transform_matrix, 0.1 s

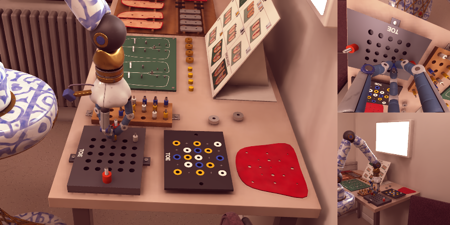R 396 -87 75, 0 1 -100, 20 98 1, 7, tips 0 -11 146, 10 6 147, -10 6 147. Base. Camera 513 -882 702, 1 81 -58, 100 1 4
matrix: -0.979 0.203 -0.003 0.396 0.203 0.979 0.010 -0.087 0.005 0.009 -1.000 0.075; gripper: 0.007; thumb: 0.000 -0.011 0.146; index: 0.010 0.006 0.147; middle: -0.010 0.006 0.147
base: 0.000 0.000 0.000

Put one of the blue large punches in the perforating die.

matrix: -0.979 0.205 0.000 0.396 0.205 0.979 0.000 -0.087 0.000 0.000 -1.000 0.061; gripper: 0.000; thumb: 0.000 -0.003 0.142; index: -0.002 -0.001 0.140; middle: 0.001 -0.001 0.140
